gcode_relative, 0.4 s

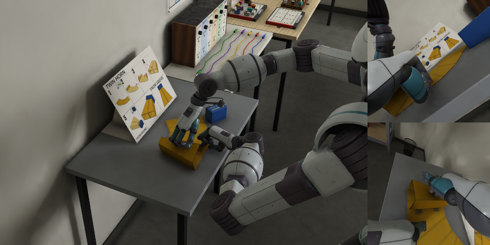R 734 -22 83, -3 -13 -99, 29 95 -14, 0, tips 83 118 99, 33 101 130, 7 104 137. L 716 -93 16, 61 20 -77, -78 -2 -63, 0, tips 30 -54 100, 26 -59 154, 8 -54 93. Base. Camera -118 1221 1306, 47 -65 -60, -81 -59 1

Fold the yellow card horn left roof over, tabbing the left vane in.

T1 G91 G1 X-0.4 Y-5.8 Z-1.2
T1 M100 (middle) -0.1 1.6 1.3
